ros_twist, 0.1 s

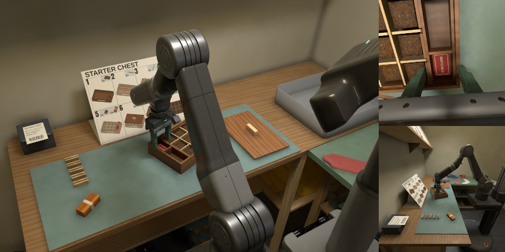R 604 -40 917, -1 0 -100, -33 94 0, 58. Base. Camera -312 363 1741, 69 -40 -60, -48 -88 2

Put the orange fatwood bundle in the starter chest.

twist: {linear: {x: -0.004, y: 0.011, z: 0.021}, angular: {x: -0.01, y: -0.02, z: -0.12}}
gripper: {position: 0.058}
cmd_vel: {linear: {x: 0.000, y: 0.000}, angular: {z: 0.00}}
